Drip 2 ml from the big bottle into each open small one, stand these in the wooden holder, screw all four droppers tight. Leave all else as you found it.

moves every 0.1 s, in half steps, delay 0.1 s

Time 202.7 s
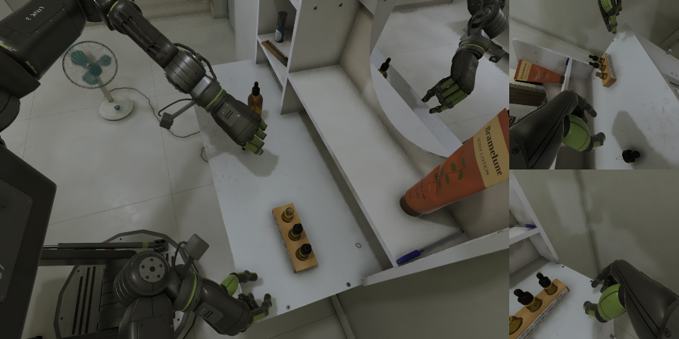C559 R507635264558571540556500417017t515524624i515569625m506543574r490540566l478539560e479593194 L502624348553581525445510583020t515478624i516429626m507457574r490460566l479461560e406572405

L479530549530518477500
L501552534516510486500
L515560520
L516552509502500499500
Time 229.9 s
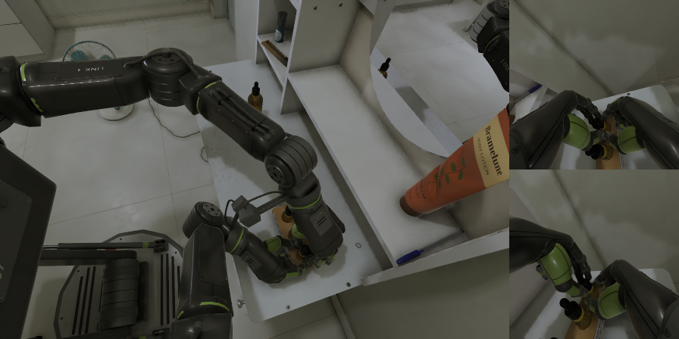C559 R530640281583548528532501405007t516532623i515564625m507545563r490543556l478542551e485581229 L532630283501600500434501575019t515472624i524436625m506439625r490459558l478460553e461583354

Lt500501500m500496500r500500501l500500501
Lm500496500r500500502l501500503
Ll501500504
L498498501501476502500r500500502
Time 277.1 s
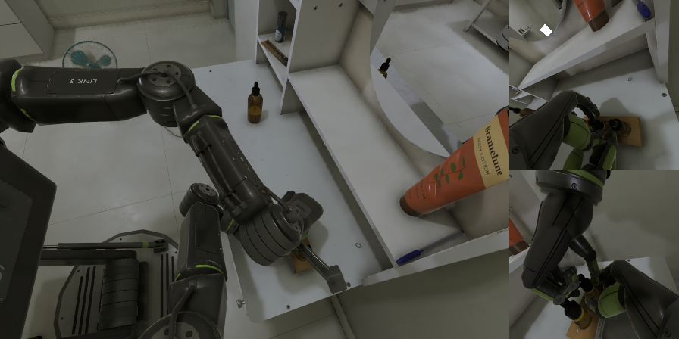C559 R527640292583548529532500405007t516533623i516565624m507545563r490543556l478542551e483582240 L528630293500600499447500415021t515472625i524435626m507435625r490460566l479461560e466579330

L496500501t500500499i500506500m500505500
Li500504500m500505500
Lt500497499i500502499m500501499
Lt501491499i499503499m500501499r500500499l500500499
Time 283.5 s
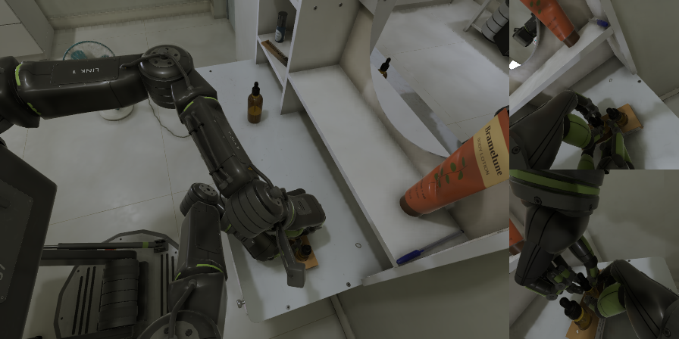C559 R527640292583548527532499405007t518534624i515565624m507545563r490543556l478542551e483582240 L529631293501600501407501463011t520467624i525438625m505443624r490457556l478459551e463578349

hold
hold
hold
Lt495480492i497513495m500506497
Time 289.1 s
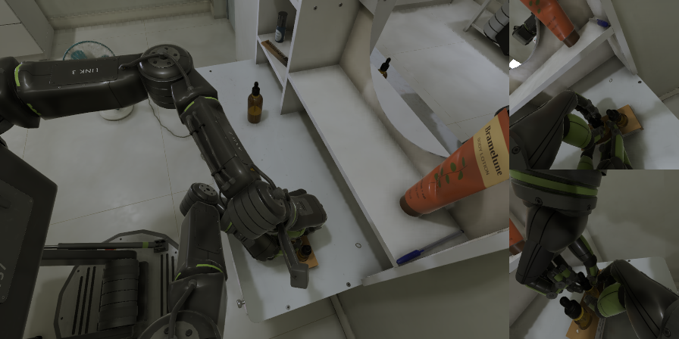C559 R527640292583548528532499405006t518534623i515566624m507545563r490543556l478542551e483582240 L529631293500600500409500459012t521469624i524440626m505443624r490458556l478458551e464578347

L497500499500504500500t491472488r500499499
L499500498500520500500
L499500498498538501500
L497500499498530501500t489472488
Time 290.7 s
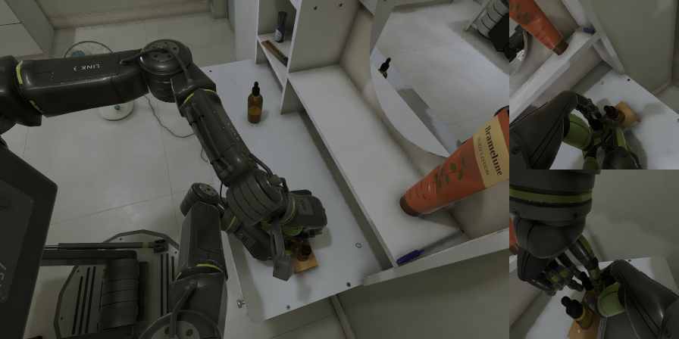C559 R527640292583548528532499405005t518535623i515565624m507545563r490543556l478542551e483582240 L529631293500600500403500478021t519474624i525437626m505438624r490458556l478459551e462578352

Lt497501500i499499500r500501504l500501503
L497496499500482500500t499498500r500500503l500500502
L498494501500440500500r500499504l500500502e514492449
L497494499502404499500t500498500r500500504
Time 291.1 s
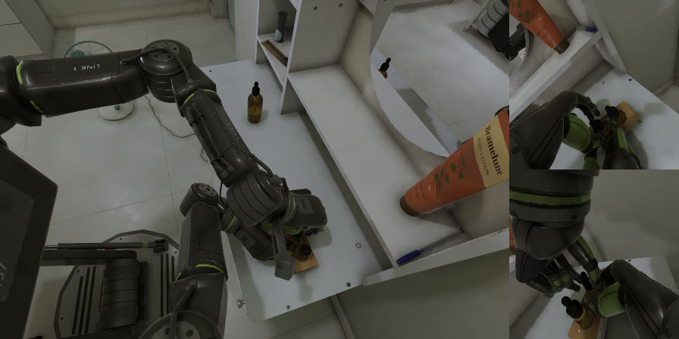C559 R527640292583548528532499405005t518535623i515566624m507545563r490543556l478542551e483582240 L529631293499600499406499466028t515476624i524432625m506433625r490460562l478461556e464578347

L497494497502390499500t500498500r500500502l500500502
L495496497502406499500r500500502
L497496499502450499500t500497500l500500502
hold
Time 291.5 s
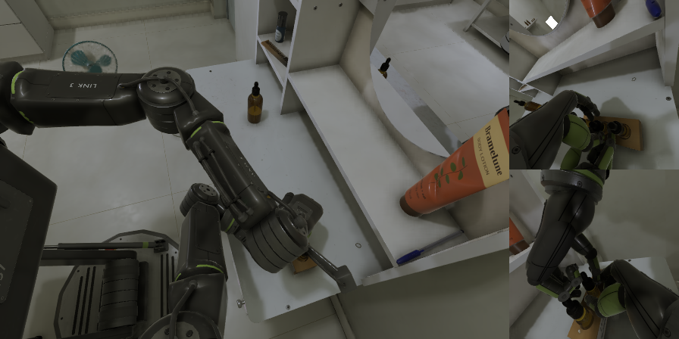C559 R527640292583548528532500405005t518535623i515565624m507545563r490543556l478542551e483582240 L529630293500600499450499414027t515475625i524432625m506433625r490460566l478461558e466579329

L498498501500498500500l501500501
hold
L498500501t501498499
hold
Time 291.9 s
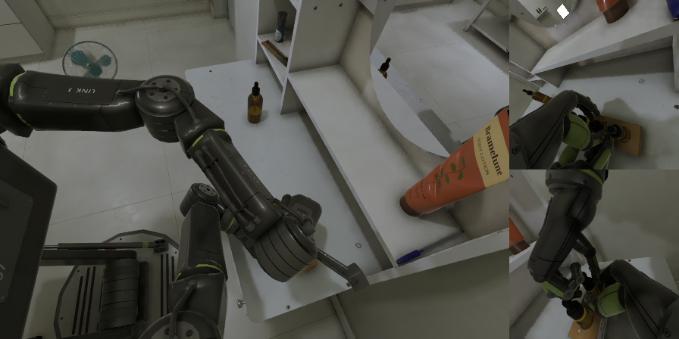C559 R527640292583548528532500405005t518535623i515565624m507545563r490543556l478542551e483582240 L529630293500600499452499412027t515474625i524432625m506433625r490460566l479461559e466579329

L498498501
hold
hold
hold
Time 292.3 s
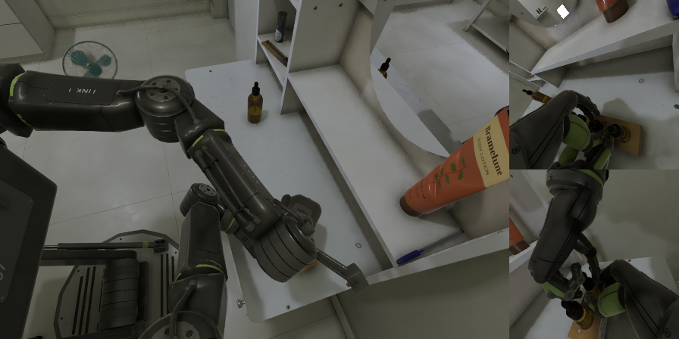C559 R527640292583548528532500405005t518535623i515565624m507545563r490543556l478542551e483582240 L528631293500600499452499412026t515474624i524432625m506433625r490460566l479461559e466579329

hold
hold
L497500499
L494502496502498499500t501500500i500505500m500505500
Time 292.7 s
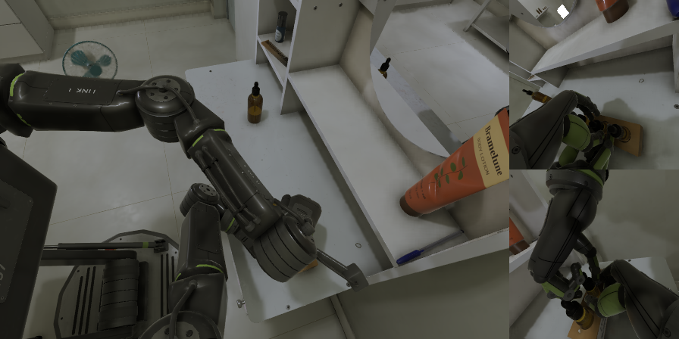C559 R527640292583548528532500405005t518535623i515565624m507545563r490543556l478542551e483582240 L528631293500600499452499412026t515474624i524432625m506433625r490460566l479461559e466579329

Lt500501500
Li500505500m500505500
Li500505500m500505500
Li500505500m500505500
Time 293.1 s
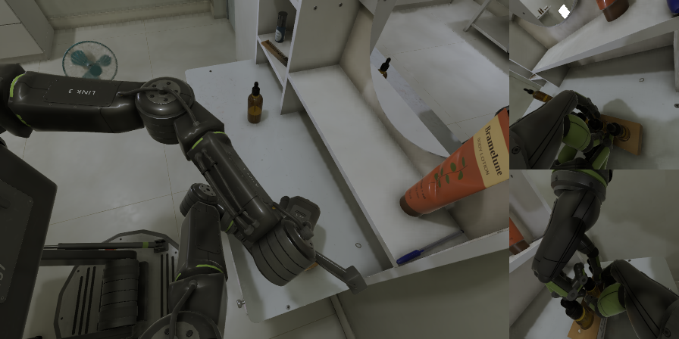C559 R527640292583548528532500405005t518535623i515565624m507545563r490543556l478542551e483582240 L528631293500600500453500412022t515475624i524437625m506437625r490460566l479461559e466580328

Li500505500m500505500
Lm500500499
Lt500492499i499503499m500504498r500500499
Lt501482496i498508497m500508496r500500497l500500498
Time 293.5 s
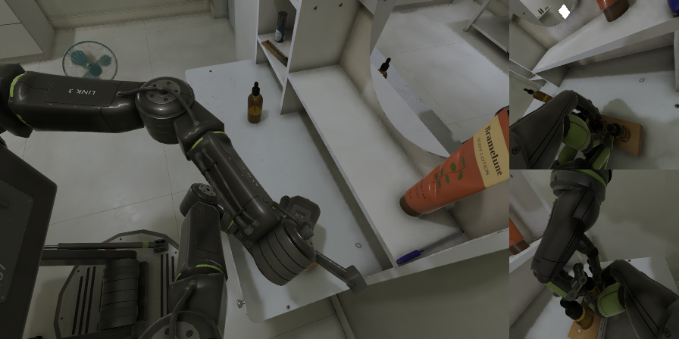C559 R527640292583548528532500405005t518535623i515566624m507545563r490543556l478542551e483582240 L528631293500600500453500412018t515475624i524441626m506441626r490460566l479461559e466580328

Lt503473490i497513494m499513493
L497498499500504500500t502480493i498511495m500510495r500500497l501500497
L497498499500514500500t502482494r500500497
L498498501500526500500m500509496r500500497l501500498
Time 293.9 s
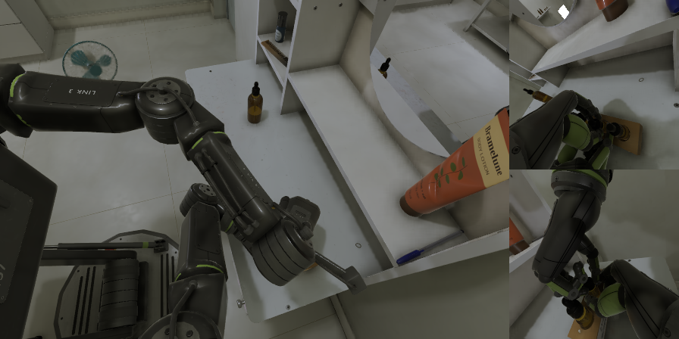C559 R527640292583548528532500405005t518535623i515566624m507545563r490543556l478542551e483582240 L528631292500600500450500413013t515470623i524442625m506443624r490460563l479461557e466580330

L500498500500534500500r500500497l500500498e499488534
L500498500500534500500t500482494i497510496r500500497l500500498
L500498500498534501500t499479493i497512496m500509496l500500498
L498498501498534501500t499476491i497514495m500510495r500499497l500499498
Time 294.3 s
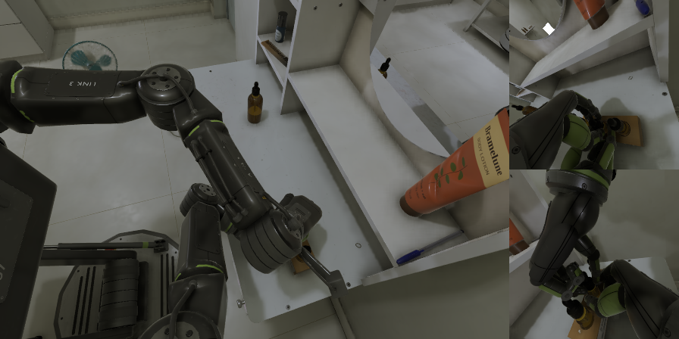C559 R527640292583548528532500405005t518535623i515566624m507545563r490543556l478542551e483582240 L528631293500600501433501426013t518471624i524442625m506444624r491460560l479461554e466578335

L498498501500534500500t499473490i497516494m500511495l500499498
L499498498500534500500t497473490
L499498498500534500500r499499499l500499499
L499500498499532498500t494474489
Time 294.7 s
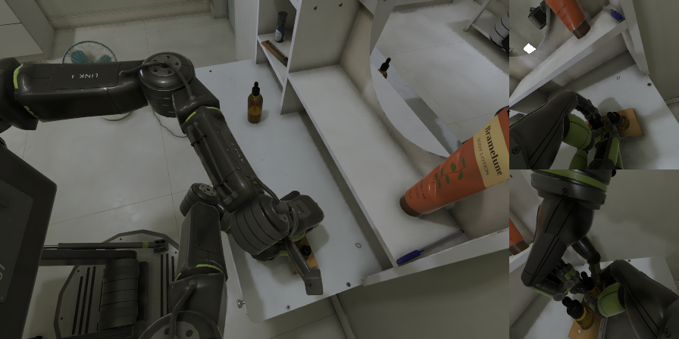C559 R527640292583548528532500405005t518535623i515566624m507545563r490543556l478542551e483582240 L528631293500600500417500445012t521470624i523441625m506445624r491459557l479460552e465578343

L499500498499520498500
Lt491474489m499508495r500498499
hold
hold
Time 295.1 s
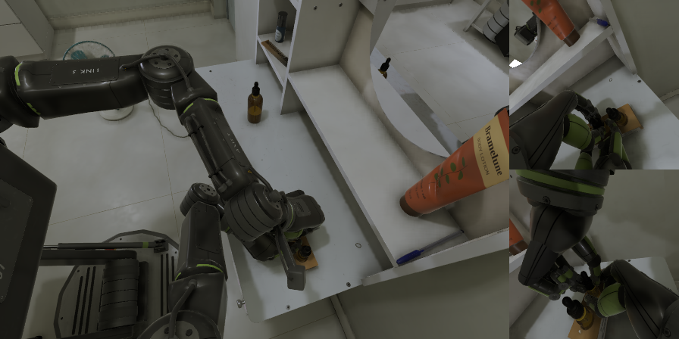C559 R527640292583548528532499405005t518536623i515566624m507545563r490543556l478542551e483582240 L528631293501600500409501458012t521470623i523440626m506446624r490458556l478459551e464578347

hold
Rt501539476i510454473 L498498501501522502500t491474490i498517493l500499500
L498500501501540502500
L500498500500530500500e491496529
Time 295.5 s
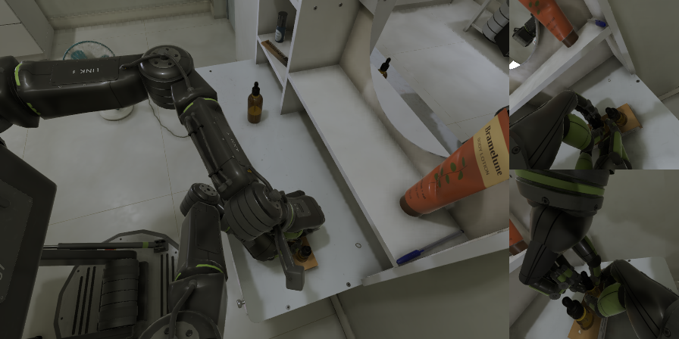C559 R527640292583548528532500405005t518535623i515565624m507545563r490543556l478542551e483582240 L528631293500600501407500464012t520470623i523440626m506446624r490457556l478458551e463578348

hold
Lt490474490m500507497
L499498498500502500500
hold
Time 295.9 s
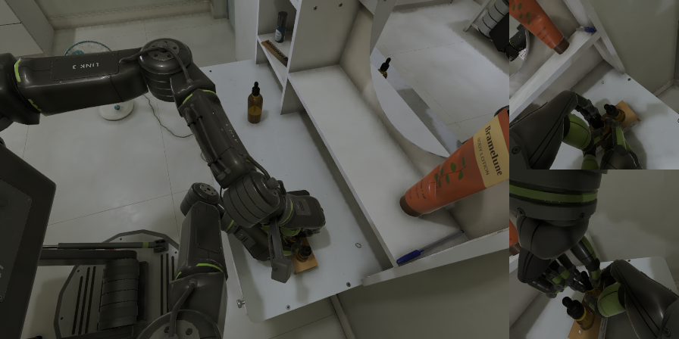C559 R527640292583548527531500405005t518536623i515566624m507545563r490543556l478542551e483582240 L528631293500600500403501476011t519470624i523441626m505446623r490457556l478458551e462578351

hold
Lt489474489i498516493m500506497
hold
hold
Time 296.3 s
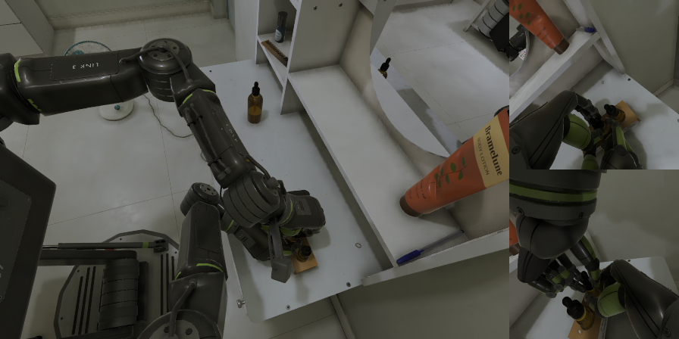C559 R527640292583548527531499405005t518536623i515566624m507545563r490543556l478542551e483582240 L528631293500600500403500476011t518470624i524441625m505446624r490457556l478458551e462578351

hold
Rt500537478 L501498502i497513495
Rt501534480i508461476 Lt502473490i498508497m500508495
Ri507465478 Lt508473490i498504498m500507496
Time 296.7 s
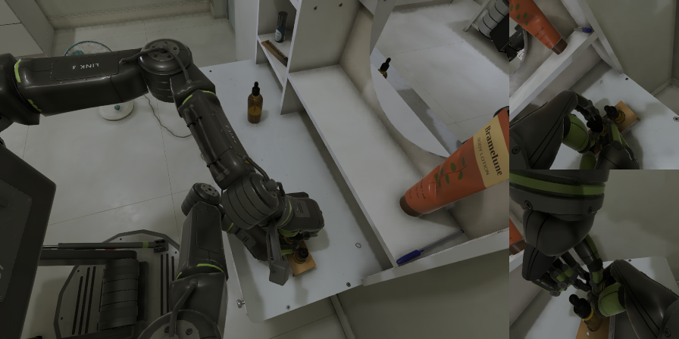C559 R528640292583549527532499405000t517541621i517556622m507545563r490543555l478542551e483582240 L527632292500600500403500477009t503471622i524448623m506446624r490457556l478458551e462578351

Lt509472490
Lt510472490i498505498
hold
Lt510472490i499507497m499506497
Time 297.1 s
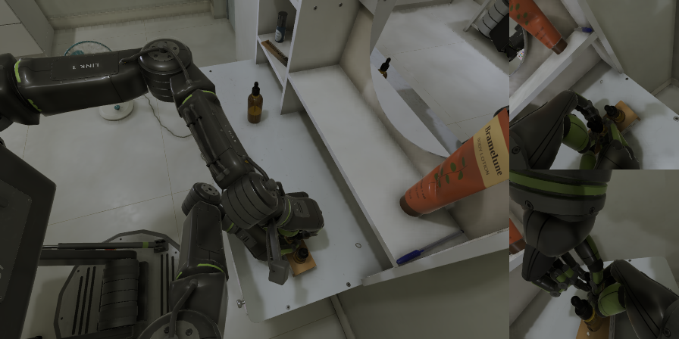C559 R528640292583549527532500405000t517541621i517556622m507545563r490543555l478542551e483582240 L527632292500600500403500477010t505471623i523446623m506446623r490457556l478458551e462578351

Lt511471490
Rt502533480
Lt512471489
Lt512471489
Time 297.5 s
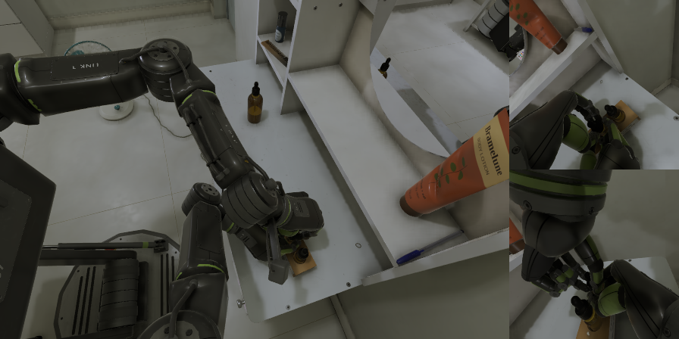C559 R528640292583549528532500405000t517541621i517556622m507545563r490543555l478542551e483582240 L527632292500600500403500477009t506471623i524447623m505447623r490457556l478458551e462578351

Lt513470489
hold
Lt513470489i497508497
Lt514470489
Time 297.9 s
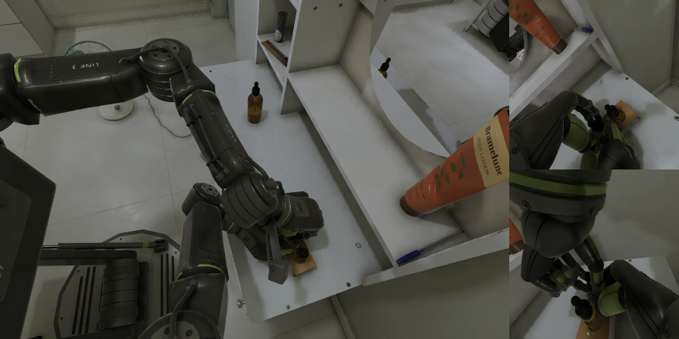C559 R528640292583549528532500405000t517541621i517556622m507545563r490543555l478542551e483581240 L527632292500600500403500477010t507471623i524446624m505447623r490457556l478458551e462578351

hold
hold
Rt503533480 Lt515470489i498510496m500505498
hold
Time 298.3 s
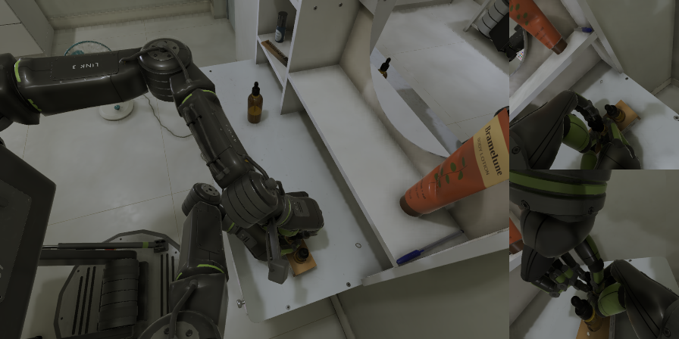C559 R528640292583549528532500405000t517541621i517556622m507545563r490543555l478542551e483581240 L527632292500600500403500478010t508472623i523445624m505447623r490457556l478458551e462578352

hold
Lt515470488m500504498
hold
Lt516469488
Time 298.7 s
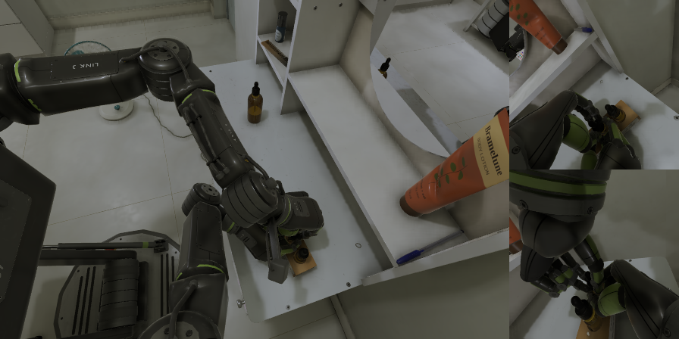C559 R528640292583549528532500405000t518542621i517556622m507545563r490543555l478542551e483581240 L527631292500600500403500478010t509472623i524445624m506448623r490457556l478458551e462578352

hold
hold
hold
Lt517469487i497511495
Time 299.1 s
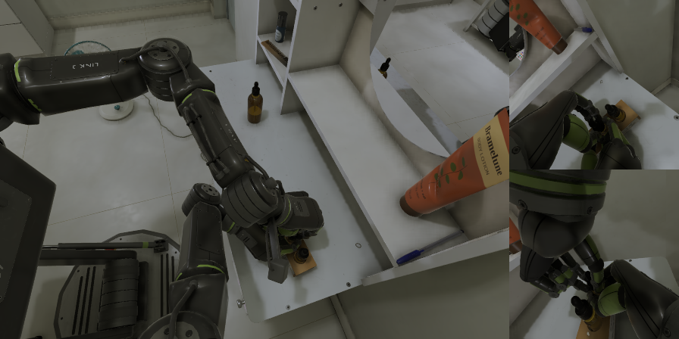C559 R528640292583549528532500405000t518542621i517556622m507545563r490543555l478542551e483581240 L527631292500600500403500478010t510472623i524445624m506448623r490457556l478458551e462578352

hold
hold
hold
Lt517468487m500502499
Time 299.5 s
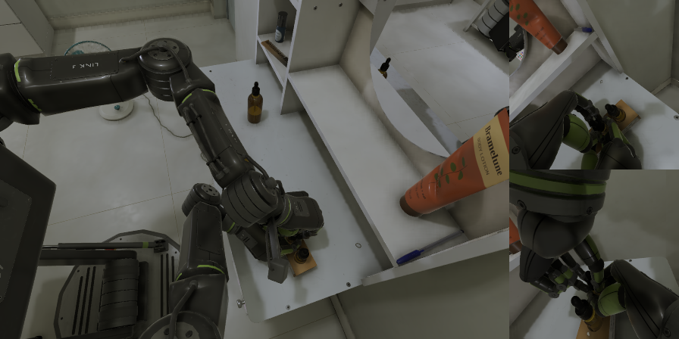C559 R528640292583549528532500405000t518542621i517556622m507545563r490543555l478542551e483581240 L527631292500600500402500478010t511472623i524445624m506449623r490457556l478458551e462578352

hold
hold
Rt504532480
hold
